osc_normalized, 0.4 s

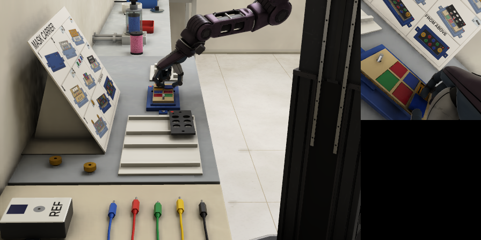R 226 -383 28, 1 4 -100, 73 -68 -2, 11, tips 14 22 91, 14 55 91, 5 37 55, -9 34 50, -18 34 45. Base. Camera 1250 627 522, -67 -63 -38, -69 73 1

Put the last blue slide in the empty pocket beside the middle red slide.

[0.002, -0.011, -0.002, 0.105, -0.076, -0.035, 0.81, 0.000, 0.000, 0.000, 0.000, 0.000, 0.000, 0.000, 0.000, 0.000, 0.000, 0.000, 0.000, 0.000, 0.000, 0.000, 0.000, 0.000, 0.000]
